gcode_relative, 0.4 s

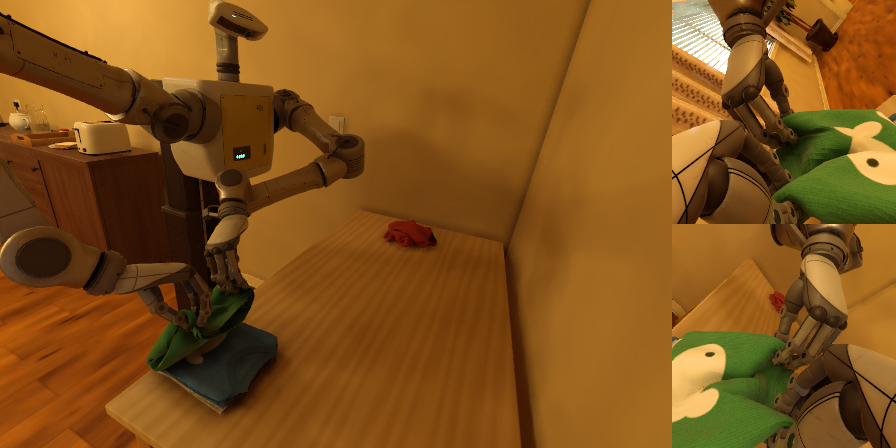R 381 -474 923, 40 14 -91, 19 96 23, 3, tips 17 44 134, 26 63 136, 7 63 136, -12 56 131. L 373 -359 924, 41 -9 -91, -29 93 -23, 0, tips 18 -46 133, 24 -63 136, 7 -61 135, -11 -57 132. Base. Camera 777 -768 1313, -37 84 -39, 90 43 8

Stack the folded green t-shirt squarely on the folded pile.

T1 G91 G1 X20.7 Y-0.1 Z-22.8 A-0.6 B5.1 C-0.1 S0.0
T2 G91 G1 X20.1 Y-0.1 Z-23.7 A-0.4 B4.9 C0.0 S0.0
